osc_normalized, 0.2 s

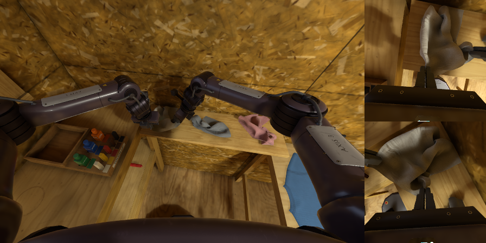R 600 21 1053, 16 33 -93, 85 -53 -4, 2. L 556 154 1068, 28 -3 -96, -10 -100 1, 2. Base. Head 0 52. Camera 134 1 1635, 62 0 -79, 0 -100 0

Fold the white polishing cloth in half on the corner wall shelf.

[-0.034, -0.005, 0.133, 0.033, 0.021, -0.187, 1.00, 0.032, 0.049, 0.173, -0.030, -0.027, -0.027, 1.00, 0.000, 0.000, 0.000, 0.000, 0.000]
